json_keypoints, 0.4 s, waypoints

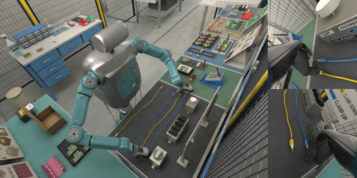R 474 -308 28, 9 -16 -98, 75 66 -4, 17, tips 17 24 106, 17 70 107, 6 43 74. L 456 345 29, -14 11 -98, -75 -66 3, 18, tips 17 -24 106, 17 -70 107, 6 -43 74. Base. Camera 712 -499 1056, -49 46 -74, 77 62 -13
{"right": {"points": [462.7, -289.3, 146.0, 459.8, -320.3, 28.6, 487.6, -295.5, 27.3], "thumb": [16.7, 24.1, 106.5], "index": [16.9, 69.6, 107.4], "middle": [6.2, 43.2, 74.2]}, "left": {"points": [472.7, 332.3, 147.1, 441.9, 332.9, 29.6, 470.2, 357.7, 28.3], "thumb": [16.8, -23.8, 106.0], "index": [17.1, -69.7, 107.3], "middle": [6.2, -43.1, 74.4]}, "base": [0.0, 0.0, 0.000]}

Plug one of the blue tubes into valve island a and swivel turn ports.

{"right": {"points": [464.8, -275.5, 124.7, 460.7, -305.4, 7.0, 488.7, -280.9, 5.7], "thumb": [16.7, 24.0, 106.5], "index": [16.6, 69.9, 107.9], "middle": [6.2, 43.2, 74.3]}, "left": {"points": [472.3, 316.1, 126.0, 441.8, 316.7, 8.4, 469.9, 341.4, 7.2], "thumb": [17.5, -24.1, 106.3], "index": [17.1, -69.8, 107.3], "middle": [6.2, -43.1, 74.6]}}
